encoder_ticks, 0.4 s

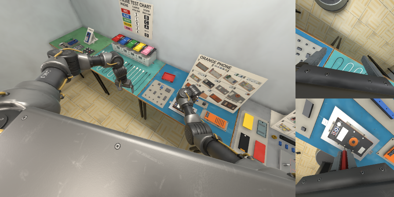R joints 29 -10 -17 59 70 -90 103, 548 -170 98, 0 -1 -100, 45 -89 1, 16. L joints 71 37 -96 80 -70 -12 132, 533 315 169, 0 0 -100, 0 100 0, 110. Torso joints 945. Base. Camera 116 18 841, 50 13 -86, 26 -97 0
2383,1939,1852,2721,2839,1023,3225,16,2855,2467,953,2961,1253,1912,3551,110,945,0,0,2048

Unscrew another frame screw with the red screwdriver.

2382,1927,1884,2710,2820,1047,3482,0,2855,2466,953,2960,1254,1913,3551,110,945,0,0,2048
